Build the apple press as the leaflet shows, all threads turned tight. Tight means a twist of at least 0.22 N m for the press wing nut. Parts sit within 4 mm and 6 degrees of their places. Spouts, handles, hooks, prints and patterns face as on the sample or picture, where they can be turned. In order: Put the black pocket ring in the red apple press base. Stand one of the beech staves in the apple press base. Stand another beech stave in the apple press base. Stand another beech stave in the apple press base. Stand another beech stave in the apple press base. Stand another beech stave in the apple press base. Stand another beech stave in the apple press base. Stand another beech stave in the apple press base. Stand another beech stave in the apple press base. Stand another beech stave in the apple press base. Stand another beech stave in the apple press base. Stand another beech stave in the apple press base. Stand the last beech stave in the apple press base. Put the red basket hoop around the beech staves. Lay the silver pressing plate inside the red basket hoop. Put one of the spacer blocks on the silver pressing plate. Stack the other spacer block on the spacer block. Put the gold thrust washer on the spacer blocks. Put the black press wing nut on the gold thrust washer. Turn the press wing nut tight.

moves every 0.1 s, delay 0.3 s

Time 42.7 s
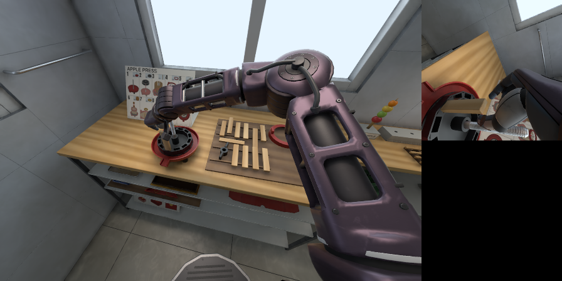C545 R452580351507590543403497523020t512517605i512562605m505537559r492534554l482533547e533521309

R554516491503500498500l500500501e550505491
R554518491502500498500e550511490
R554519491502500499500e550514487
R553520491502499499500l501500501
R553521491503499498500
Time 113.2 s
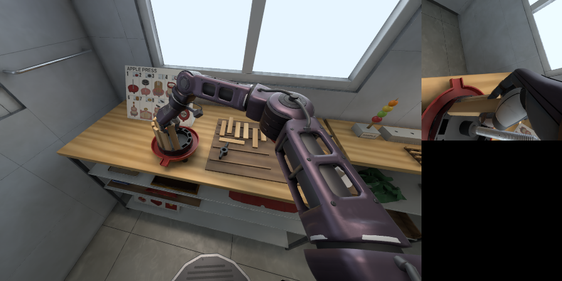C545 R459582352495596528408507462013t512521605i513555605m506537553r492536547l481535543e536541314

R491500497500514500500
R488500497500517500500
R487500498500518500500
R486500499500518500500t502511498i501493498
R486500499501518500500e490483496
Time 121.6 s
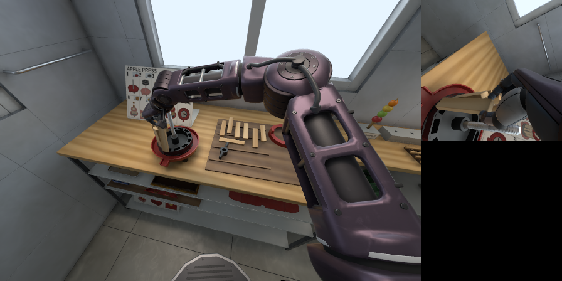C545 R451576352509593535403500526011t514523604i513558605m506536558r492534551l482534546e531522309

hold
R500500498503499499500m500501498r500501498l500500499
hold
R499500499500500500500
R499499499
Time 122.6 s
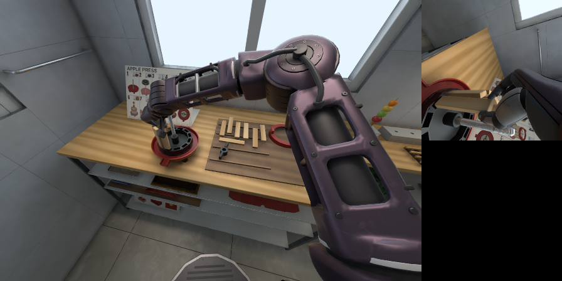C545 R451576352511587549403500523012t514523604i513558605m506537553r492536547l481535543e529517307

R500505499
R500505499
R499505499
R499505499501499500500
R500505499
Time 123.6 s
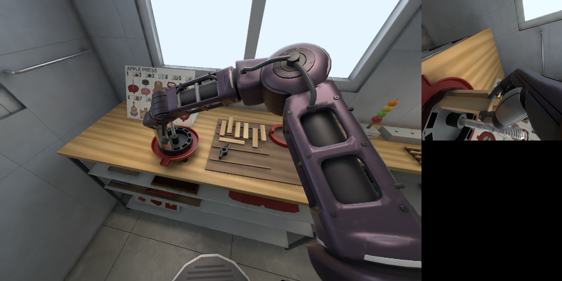C545 R450581352511585551402500522012t513523604i513558605m506537553r491536547l481535543e529520308

hold
R500500499
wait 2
Rt500506498i501493498
R500498499t500502500i500498500
R500497499t500499500i500501500
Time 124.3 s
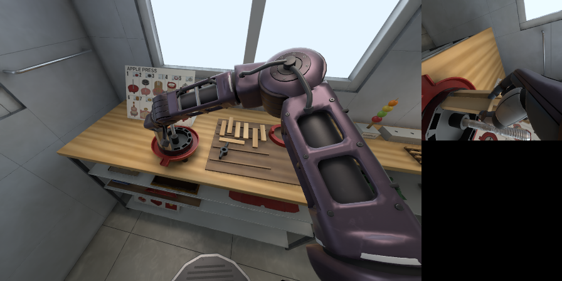C545 R451583352511585551402500522012t513523604i513558605m506537553r491536547l481535543e529521309

R500497498t500497500i500503500
hold
hold
Rt500498500i500499500m500499503r500499502l500499502
Ri500499500m500500505r500499503
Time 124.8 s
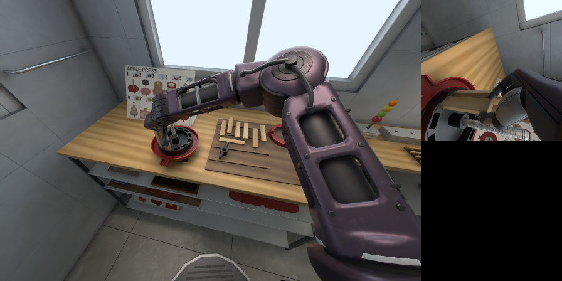C545 R451582352511585551402500522015t513521605i513560605m506537553r491536547l481535543e529521309

Rm500500505r500498506l501498504
Rm500500505r500500504l501500503
Rm499500505r500500503
Rr500500502l500500501
Rl500500501
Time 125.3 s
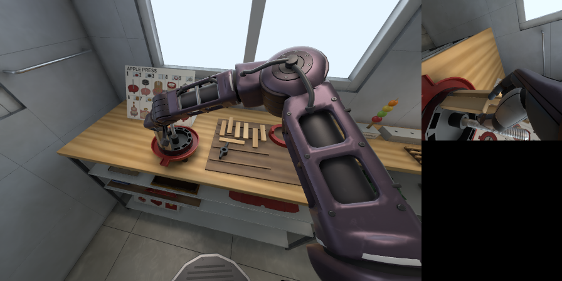C545 R451582352511585551402500522017t513519605i513559605m506537558r491534551l482534546e529521309

Rm500500501r500500502l500500501
Rl500500501
Rr500500502
hold
hold
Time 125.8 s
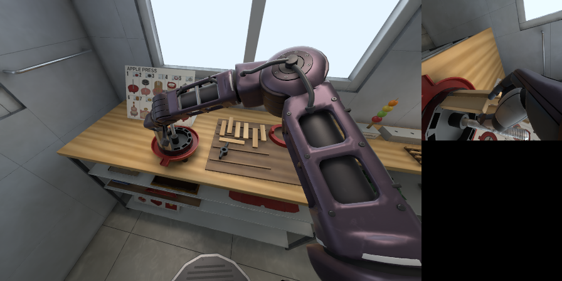C545 R451582352511585551402500522017t513519605i513560605m505537562r491534554l482534548e529521309

Rl501500501
hold
hold
Rl500499500
Rl500499500
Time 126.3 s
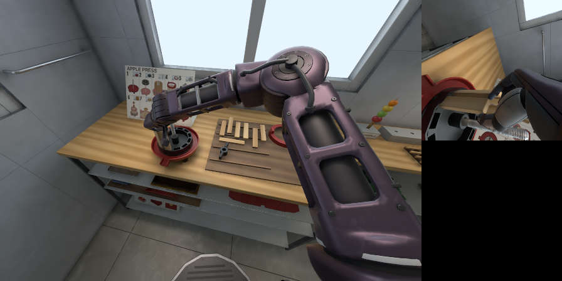C545 R451582352511585551402500522017t513519605i513560605m505537562r491534556l482534549e529521309

hold
hold
R499490496e499491496
R501483493500502500500e501485494
R512485496498508502500e510488496
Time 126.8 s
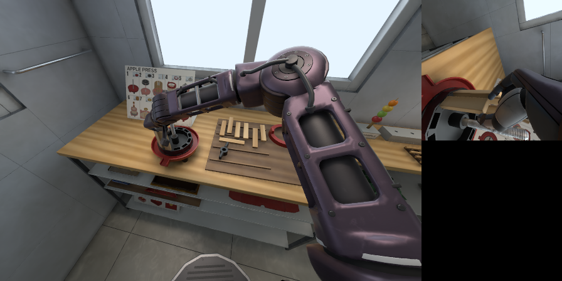C545 R451582352511585551402500522017t513519605i513560605m505537562r491534556l482533550e529521309

R526495503497514504500e520495499
R535503509496517506500e526501501
R537507511496518506500e526504502
R537508511496518506500e527505502
R537508511497518506500e526506501
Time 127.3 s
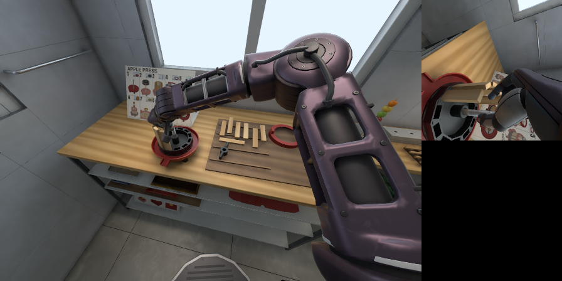C545 R458578351514587547406497534017t513519605i513560605m505537562r491534556l482533550e533517307

R537508511497518506500
R537509511496518506500
R537510511496518506500
R536512511496518505500
R535512511496519505500e519508498
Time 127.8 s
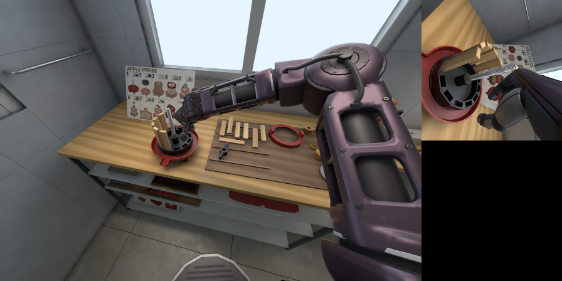C545 R477582357517592536422490562017t513519605i513560605m505537562r491534556l482533550e546520308

R535513511496519506500e518508498
R535513510497518506500
R535515510497518506500
R534516510496518505500
R534516511496518505500
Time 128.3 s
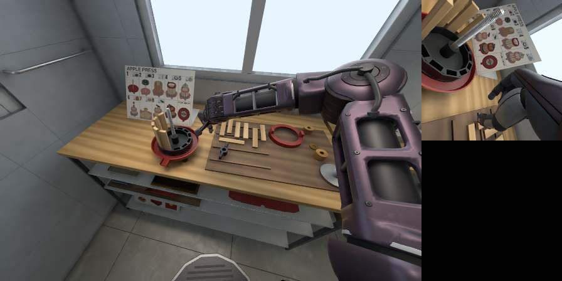C545 R495589363516596523447489584017t513519605i513560605m505537562r491534556l482533550e558525307

R534517510496518506500e513512498
R534518510497518506500
R533518510497518506500
R533518510497518505500
R534518510496518505500
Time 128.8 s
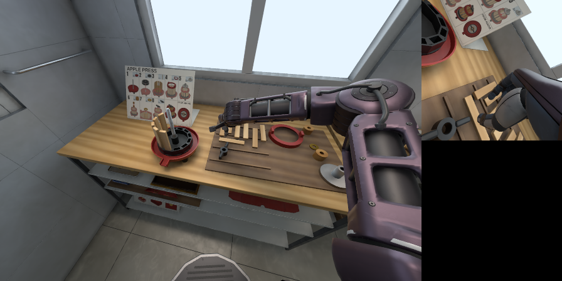C545 R513597368512599512478491597017t513519605i513560605m505537562r491534556l482533550e566531306

R534519510496518506500e508511498
R532518509497518506500
R529516508497516505500
R518510504498510503500
hold
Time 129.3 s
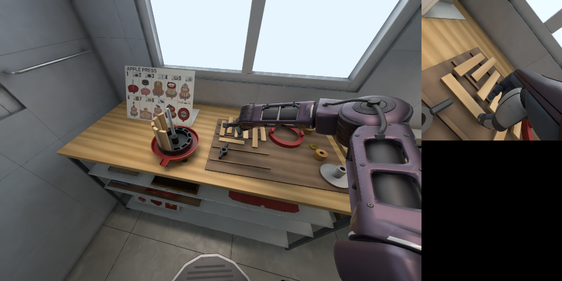C545 R530607373503600503510497599017t513519605i513560605m505537562r491534556l482533550e572538305

hold
hold
hold
R499499500
R498499500
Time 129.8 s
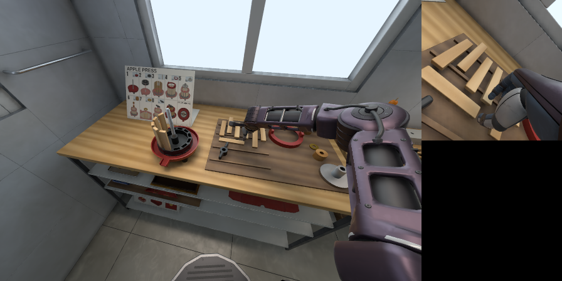C545 R537611375500600500522500598017t513519605i513560605m505537562r491534556l482533550e574541305

hold
R498499499
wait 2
R499508499t500498500i500502500
R499517499
R499521499500501500500
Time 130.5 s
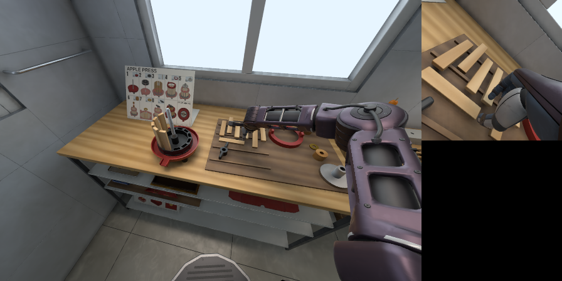C545 R536611375500600500522500598017t513519605i513560605m505537562r491534556l482533550e573541305

R499518499
R499515499
R499513499
R499508499
hold
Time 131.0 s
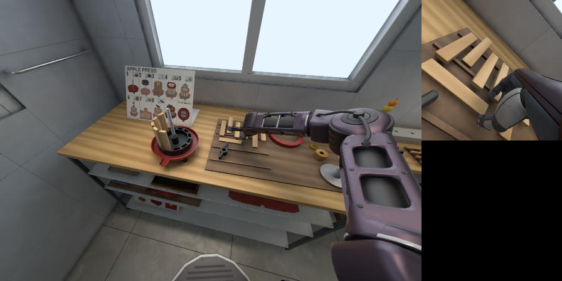C545 R536618375500600500523500597019t513517605i513561605m505537562r491534556l482533550e572546306

hold
R499499499
hold
Rt500506500i500496500
hold
Ri500496500
Rt500505500i500495500
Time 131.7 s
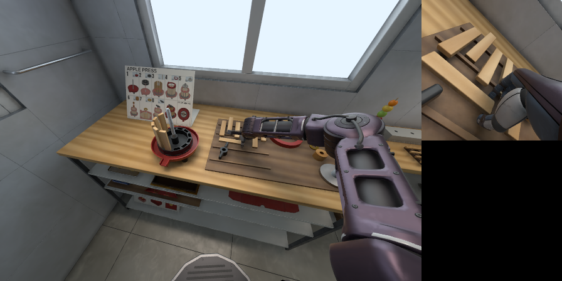C545 R536622375500600500523500597019t513517605i513561605m505537562r491534556l482533550e572548306

Rt500502499i500497499
Rt500502499m500500499r500500498l500500499
R499495499t500502499m500500498
R498486499t500504499i500497499m500500497r500500497l500500498e501490499
R497477499501500501500i500497500e503486498
R494472500501500502500e503484497
R491469501e500483498
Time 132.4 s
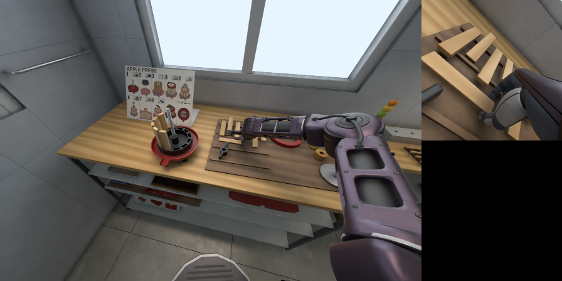C545 R536622375500600500523500597013t513522604i513558605m505537561r491534554l482533549e572548306

R487468502500500502500
R483469503500500502500
R480472503500500502500
R476473504501500503500
R475477505
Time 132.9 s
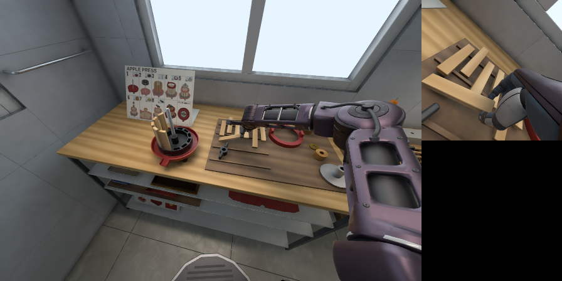C545 R533608376497600501523500597013t513522604i513558605m505537559r491534553l482533548e572540305

R477476505501500502500
R482472503
R489468501e493483499
R495466500
R498472499
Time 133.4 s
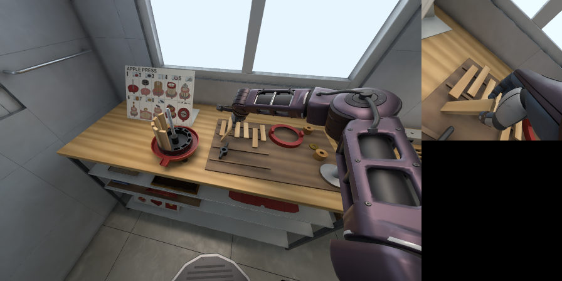C545 R522595379493600502523500597013t513522604i513558605m505537559r491534553l482533548e566535307

R499485499
hold
hold
hold
hold
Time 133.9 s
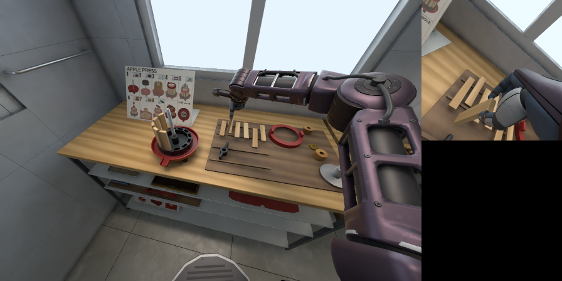C545 R519582379493600502523500597013t513522604i513558605m505537559r491534553l482533548e564529307

hold
B501497503
B504487513
B510473526
B515459539
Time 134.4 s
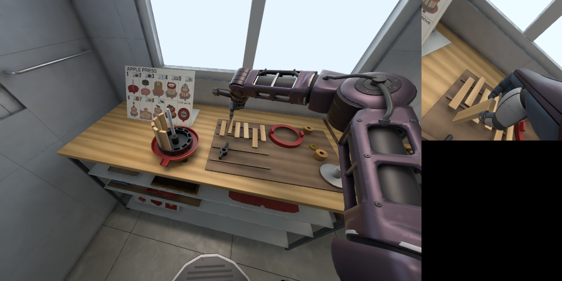C545 R519582379493600502523500597013t513522604i513558605m505537559r491534553l482533548e564529306

B518450547
B519446551
B520447551
B518452546
R497499499500500500500 B514461538
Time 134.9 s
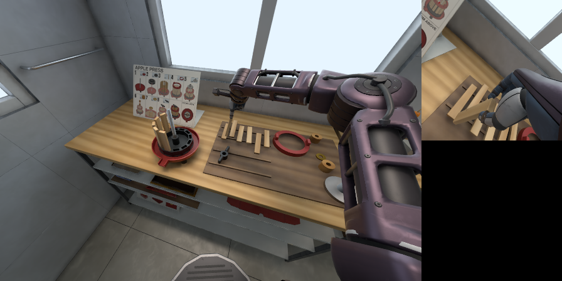C545 R519582379493600502523500597013t513522604i513558605m505537559r491534553l482533548e564529307

B509474526
B505488512
hold
hold
hold
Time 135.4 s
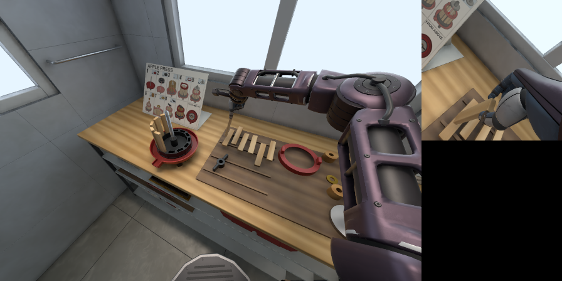C545 R518582379492600502523500597013t513522604i513558605m505537559r491534553l482533548e563529306

hold
hold
hold
hold
R490498492501493499500
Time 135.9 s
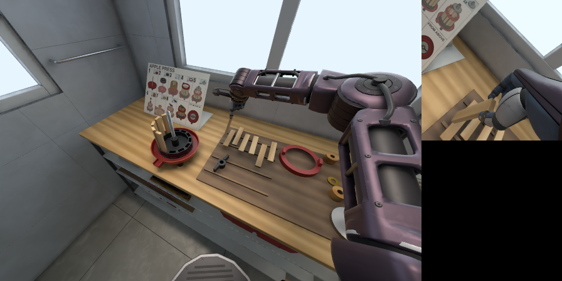C545 R519582379492600502523500597013t513522604i513558605m505537559r491534553l482533548e564529307

R483498485501485499500t500507499i501492498m500500499r500501499l501501499
R478497481501480499500t500508499i501490498m500500497r500500498l501501498
R477497481501480499500
R476497481501480499500t500509498i501491498r500500498l500500498
R477497481501480499500m500500498r500500498l500500498
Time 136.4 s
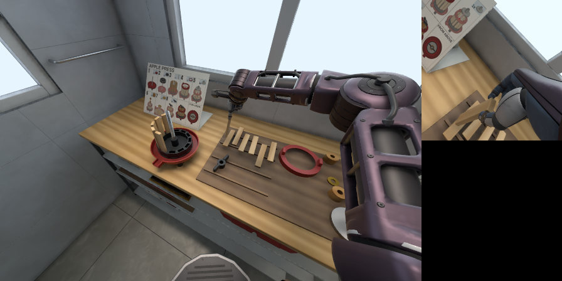C545 R516582376493600502513499599012t513523604i513558605m505537559r491534552l482533547e565529306

R477497481501479499500m500500498r500500498e502497498
R477497481501479499500
R476498481501480499500t501509498m500501498r500501498l500501499
R476497481501480499500
R476497481501480499500
